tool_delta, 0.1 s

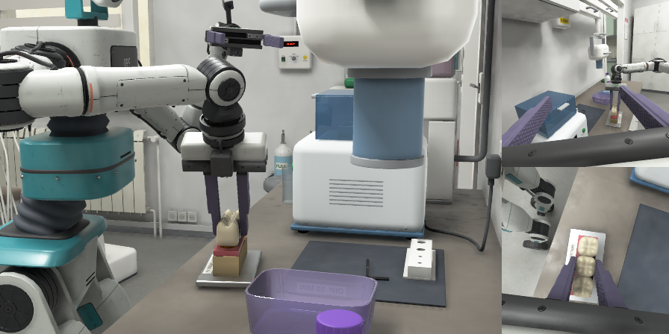R -36 284 1057, 4 93 35, 99 0 -10, 33. L 1 -26 1537, 28 7 -96, -96 -7 -28, 128. Base. Camera 1203, 0 17 99, 100 1 0

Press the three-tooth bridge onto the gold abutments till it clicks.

R497500508501500500467 L500500500 B500500500
